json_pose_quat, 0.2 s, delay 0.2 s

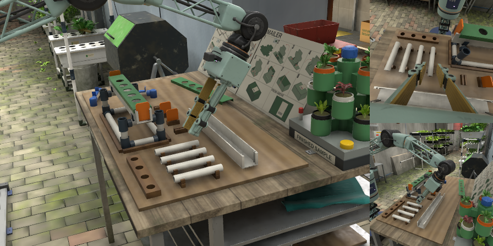R 889 -146 99, -58 0 -82, 0 100 0, 38. Base. Camera 476 -1287 628, 29 87 -39, 93 -35 -7
{"arm": {"position": [0.889, -0.146, 0.099], "rotation": [0.303, 0.001, -0.953, 0.000], "gripper": 0.038}, "base": [0.000, 0.000, 0.000]}

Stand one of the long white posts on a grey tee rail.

{"arm": {"position": [0.877, -0.146, 0.083]}}
